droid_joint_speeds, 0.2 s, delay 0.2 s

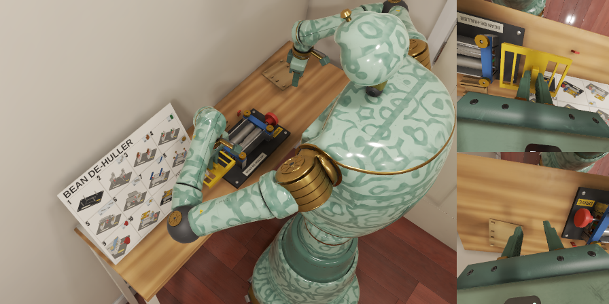R joints 64 61 -76 121 105 -105 -108, 372 -270 140, 0 0 -100, -34 94 0, 40. L joints 49 43 -60 120 108 -128 -69, 367 191 132, -1 0 -100, 0 100 0, 11. Torso joints 434. Base. Camera -138 708 1286, 36 -42 -83, -76 -65 0

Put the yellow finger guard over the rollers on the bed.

[0.00, 0.00, 0.00, 0.00, 0.00, 0.00, 0.00, 0.63, 0.25, -0.81, -0.28, -0.59, -0.07, -0.06, 0.31, 0.92, 0.001, 0.000, 0.000, 0.00]
